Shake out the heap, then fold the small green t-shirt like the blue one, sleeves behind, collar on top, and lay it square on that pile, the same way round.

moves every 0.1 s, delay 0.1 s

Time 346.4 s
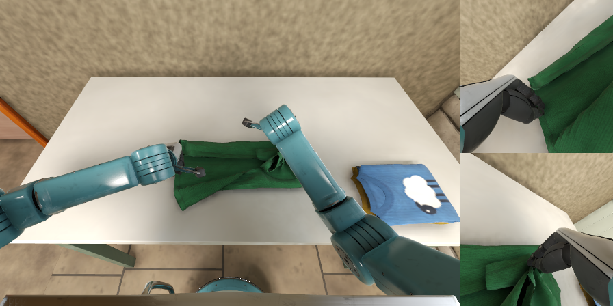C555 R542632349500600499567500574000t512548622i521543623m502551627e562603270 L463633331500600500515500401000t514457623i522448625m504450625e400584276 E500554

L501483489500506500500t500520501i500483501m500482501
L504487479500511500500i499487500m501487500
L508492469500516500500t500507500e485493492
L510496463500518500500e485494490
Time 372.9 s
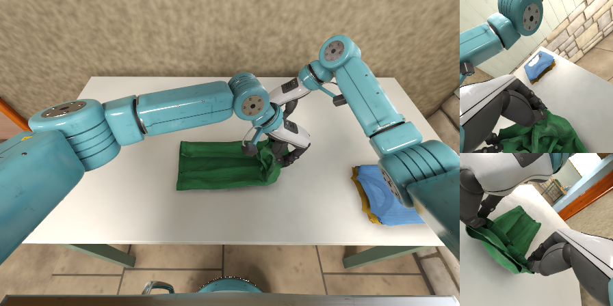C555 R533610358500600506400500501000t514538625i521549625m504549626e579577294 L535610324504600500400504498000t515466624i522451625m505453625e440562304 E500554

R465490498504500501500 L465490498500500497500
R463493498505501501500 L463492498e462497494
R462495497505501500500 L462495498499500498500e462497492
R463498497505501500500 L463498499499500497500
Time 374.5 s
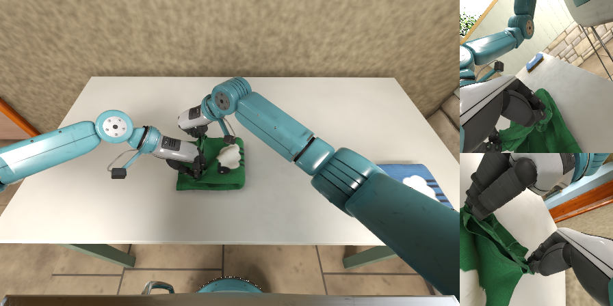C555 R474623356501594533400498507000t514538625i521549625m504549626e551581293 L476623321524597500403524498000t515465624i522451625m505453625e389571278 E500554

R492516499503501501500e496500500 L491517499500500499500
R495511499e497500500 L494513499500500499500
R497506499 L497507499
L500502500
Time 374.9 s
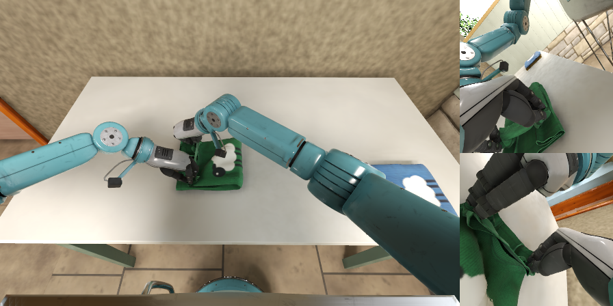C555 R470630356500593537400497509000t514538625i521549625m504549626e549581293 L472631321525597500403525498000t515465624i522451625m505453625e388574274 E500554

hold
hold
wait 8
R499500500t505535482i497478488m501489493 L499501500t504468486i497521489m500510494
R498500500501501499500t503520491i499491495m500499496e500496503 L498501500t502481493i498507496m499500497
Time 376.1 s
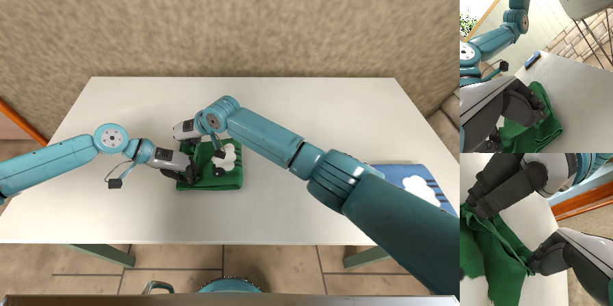C555 R470631355500593537400497509000t514538625i521549625m504549626e549581293 L472632321525597500403525498000t515465624i522451625m505453625e388574274 E500554

R497500500t501499497i500510500m500511499e501496504 L497500500t501498499i499491500m499487501
R497501500501501501500t501490500i499515501m502513501e501497503 L497500500t500506500i500485500m500483500
R497501500501501501500t501487500i499516500m501516501e501498501 L497500500t501510501i501484500m500484501
R497500500502502501500i499510500m501510501e501498501 L496501499t500510501i501487499
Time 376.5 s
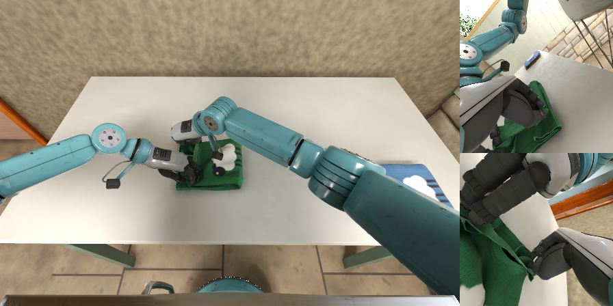C555 R469631355501592538401496510010t515535624i521560626m504559625e549580294 L470632321525597500403525498011t515466624i521441625m504440625e388574274 E500554

R497501499t500496500i500503499m500504500e501498501 L496501499t500504500i500496500m500496500
R497501499501501501500e500498502 L496501500i500501500m500499500
R495501499501501501500i500499500e499498501 L495501500t500499500
R493501499502502501500e497497502 L493501500m500501500
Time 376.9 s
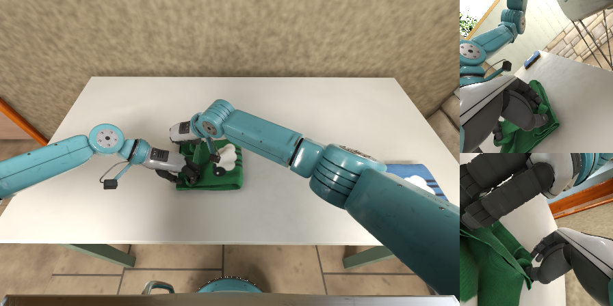C555 R467631355501592540401495513023t515528624i521566625m504566625e549579294 L469632321525597500403525498023t515472624i521434625m504434625e387573273 E500554

R490500499e493496501 L489500500
R488500499501501500500e490495501 L487500500
R487500500501502500500e489493501 L486500500
R486500500502502501500e488492502 L484500500
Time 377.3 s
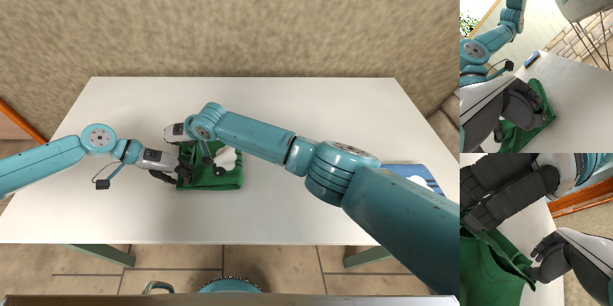C555 R463631355501591542401494515023t515528624i521566625m504565625e546577295 L464632321526597500403526498022t515472624i521435625m504435625e385573272 E500554

R486498500e489493501 L484498500
R487497499501501501500e489494501 L485497499
R488493499502502501500e491492502 L486493499
R489488499e493491502 L488488500
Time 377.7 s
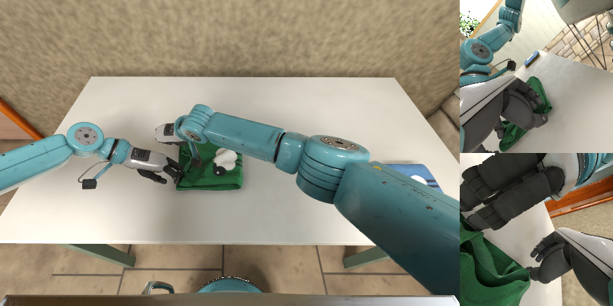C555 R457630355501590544402493517023t515528624i521566625m504565625e541574295 L457631321526597500403526498022t515472624i521435625m504435625e382571269 E500554

R491483499501501500500e496489505 L490483500
R493479500501501501500e500486507 L493479500
R495479500502501501500e502488506 L495479500
R497482499501502501500e503493504 L497482500
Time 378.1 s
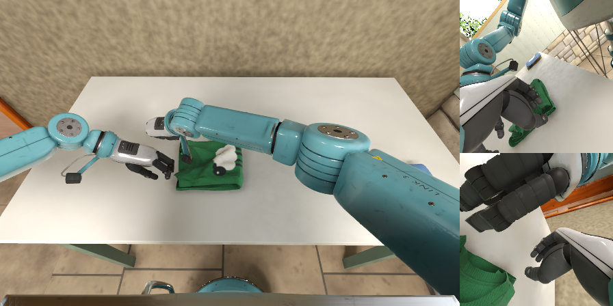C555 R453623355501589546402491518023t515528624i521566625m504565625e540569297 L453623321525597500403525498022t515472624i521435625m504435625e379567267 E500554

R499490499 L499490500
R500497500500500500500
L500500500
hold
R501500501t500497500i500503500m500504500 L499500500t500503500i500497500m500496500
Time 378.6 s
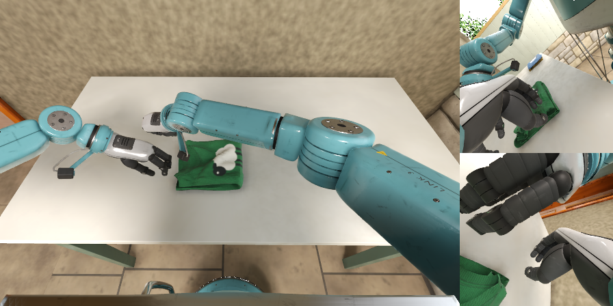C555 R453619355501588547402491520023t515528624i521566625m504565625e540567298 L453619321525597500403525498022t515472624i521435625m504435625e378565267 E500554

R508499502499500500500t500491500i500509500m500509500 L496500499t500509500i500491500m500491500
R517496504498499500500t500491500i500509500m500509500 L492499498t500511500i500490500m500489500
R526494505496499500500 L488497498500500501500t500508500i500492500
R533493505494499499500m500503500 L484497499
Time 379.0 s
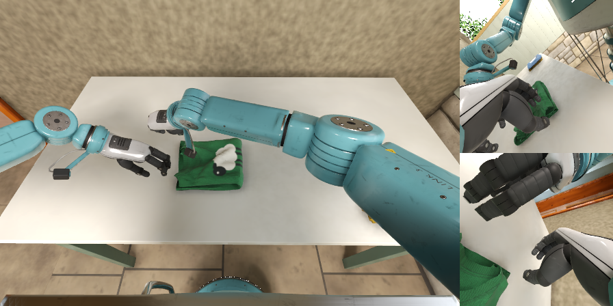C555 R458618356501589545402491519038t515520624i521574625m504574625e544567300 L450619320525597500403525498039t515480624i521426625m504426625e377564266 E500554

R540492502493498499500 L482497501500500501500m500499500
R543491498492497499500 L481496504500500502500
R539492494491497499500 L483496508500500502500
R531494489491497499500e529492502 L486497511500500502500
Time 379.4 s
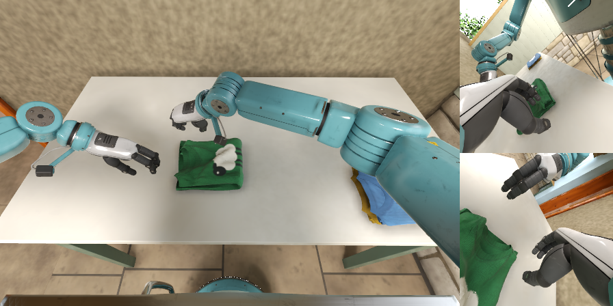C555 R475614355500594535402494517041t515519624i521575625m504575625e559565302 L442617322523597500403523498044t515483624i521424625m504423625e375562263 E500554

R521497482491497499500 L490499516500500502500
R513499475490496499500 L493500523500500503500e509501516
R510501464490495499500 L495500534500499503500e515502525
R510502455490494499500 L496500543500499503500e522503532
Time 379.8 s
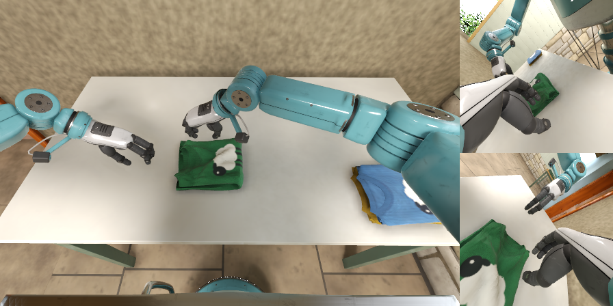C555 R483613346500597522401497512042t515519624i521575625m504575625e570563302 L438617330520598500402520497044t515483624i521424625m504423625e377562268 E500554

R508503454490494499500 L499500545500499504500
R504503459491494499500 L504500541500499504500
R496503472492495499500 L511500530501499503500
R488504485493496499500 L519500518501500503500
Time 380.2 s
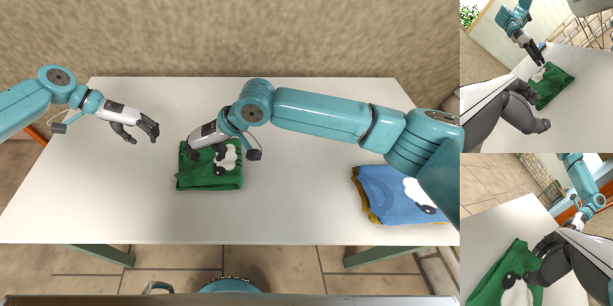C555 R486614327500600509400499503042t515519624i521575625m504575625e577565300 L439617348516599500401516496044t515483624i521424625m504423625e388563282 E500554

R479507491495497499500 L530502512500500503500
R473511493496498500500 L539503512
R472514494497498500500 L542504511500500502500
R474515495498498500500 L539507508e522501514
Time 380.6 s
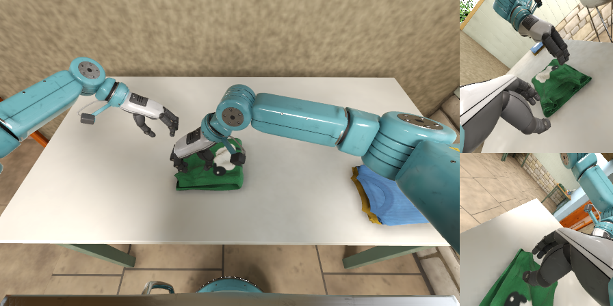C555 R476618323500600502400500499042t515519624i521575625m504576625e569567301 L453618354512599500401512496044t515483624i521424625m504423625e398564290 E500554

R480517496 L532511505501499501500
R486518498 L523515502
R491516500 L516516500
R494512501 L511512499
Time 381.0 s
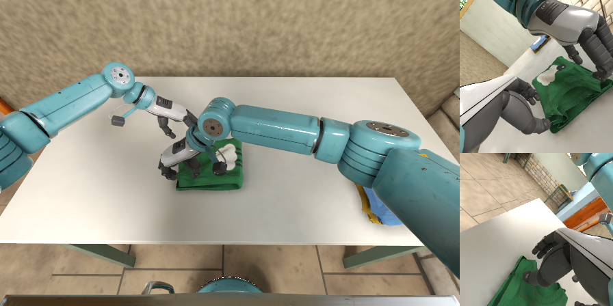C555 R468625321500600500400500497042t515519624i521575625m504576625e560570300 L465623356511599500401511495044t515483624i521424625m504423625e406566294 E500554

R497507501 L505506499
L501502500
hold
hold
L500501500t500503500i500497500m500497500
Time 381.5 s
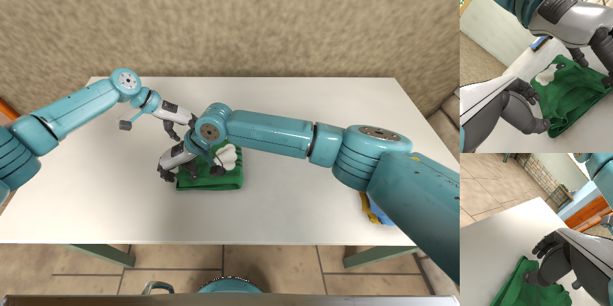C555 R467628321500600501400500498042t515519624i521575625m504576625e557572299 L467626355511599501401511496044t515483624i521424625m504423625e409568294 E500554

R499501500 L499502500t500504500i500496500m500496500
R499503500 L498504500
R499505500 L497505500
R499505500 L498505500
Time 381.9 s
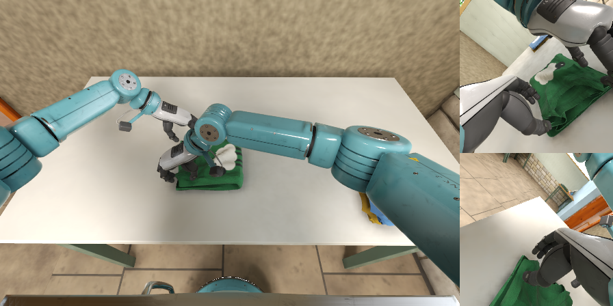C555 R467629321500600501400500498042t515519624i521575625m504576625e557572299 L466627355511599501401511495051t515486624i521420625m504420625e409568294 E500554

R499504500 L499505500
R499504500 L499506500
R499505500 L500506500
R500505500e499499500 L500506500
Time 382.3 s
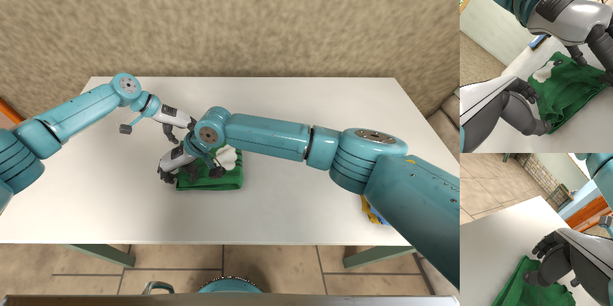C555 R466631321500600501400500498042t515519624i521575625m504576625e556573298 L466629355511599501401511495051t515486624i521420625m504420625e409569294 E500554

R500504500 L500506500
R500504500 L500506500
R500505499 L500506500
R500505500 L500505500
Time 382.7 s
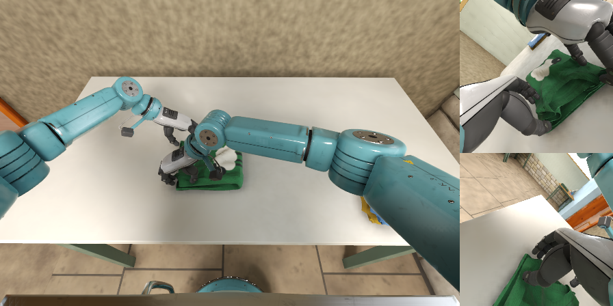C555 R466633321500600501400500498042t515519624i521575625m504576625e556573298 L466632356511599501401511496051t515486624i521420625m504420625e410570294 E500554

R500505500 L500505500
R500505500 L500506500
R500505500 L500506500
R500505500 L500505500
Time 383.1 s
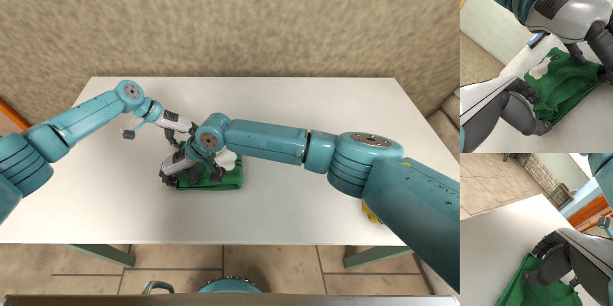C555 R466635321500600501400500498042t515519624i521575625m504576625e555574298 L466635356511599501401511495051t515486624i521420625m504420625e412571294 E500554

R500504500 L500505500
R500505500 L500506500
R500506500 L500507500
R500506500t500499501 L500507500
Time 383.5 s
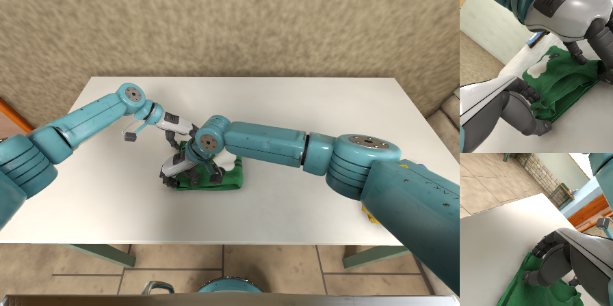C555 R466637322500600501400500498042t515518624i521575625m504576625e555575297 L466637356511599501401511496051t515486624i521420625m504419625e413572294 E500554

R501500500 L500499500
hold
hold
Li499499501
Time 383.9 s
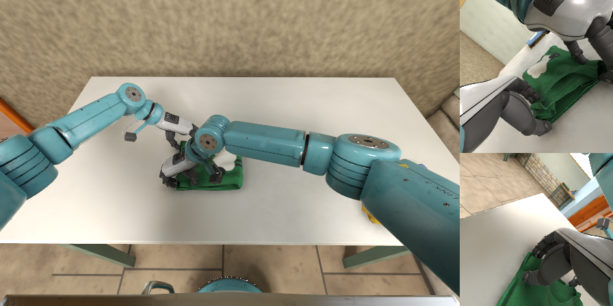C555 R466636321500600501400501497042t515518625i521575625m504576625e555575297 L466636355511599501401511496051t515486624i521420625m504420625e413572294 E500554

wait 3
Li500499500
hold
R500502501499500499500t501499500
R500502501499501497500
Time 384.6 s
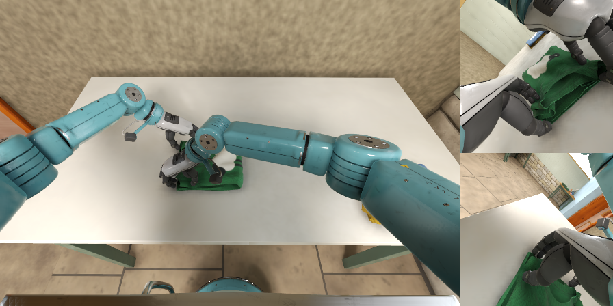C555 R466636321501600501400501498042t515518625i521575625m504576625e555575297 L466636356511599501401511496052t515487624i521420626m504420625e413572294 E500554

R500503501499501495500
R500503500500500494500t500499499 Li501499499
R500502500500500496500
R501502500500500498500
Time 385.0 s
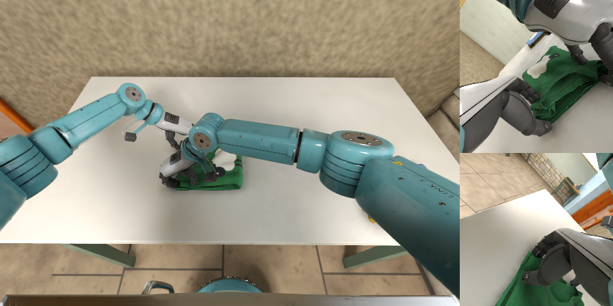C555 R466637321508600500400508498042t515519624i521575625m504576625e552574298 L466636356511599501401511496052t515487624i521420625m504419625e413572294 E500554

R500501500t500499500
hold
Rt500499501
Rt500502501i500497500m500497500 Lt500497500i500503500m500503500
R501502500t500504501i500495500m500495500 L500502500t500495500i500505501m500505500
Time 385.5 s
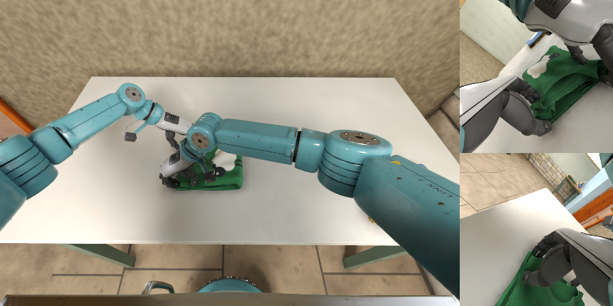C555 R466637321509600500400509498042t515518624i521575625m504575625e551573298 L466636356511599501401511495052t515487624i522419625m504420625e413572294 E500554

Rt500504500i500495500m500495500
R500503500t500505500i500495500m500495500 L500503500t500496500i500505500m500505500
Rt500505500i500495500m500495500 Lt500496500i500506500m500505500
R500503500i500495500m500495500 Lt500496500m500505500
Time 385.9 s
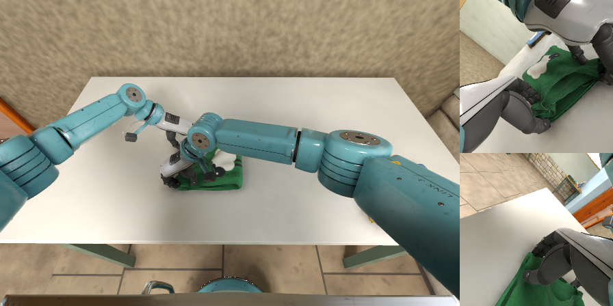C555 R466637322509600500400509498034t515520625i521569625m504569625e551573298 L466637356511599501401511496043t515482624i521423625m504425625e413573294 E500554

Rt500501500i500495500m500495500 Lt500496500i500505500m500505500
Ri500495500m500495500 L498504500t500496500i500506500m500505500
Ri500495500m500495500 Lt500496500i500506500m500505500
Ri500494500m500495500 Lt500496500i500506500m500506500
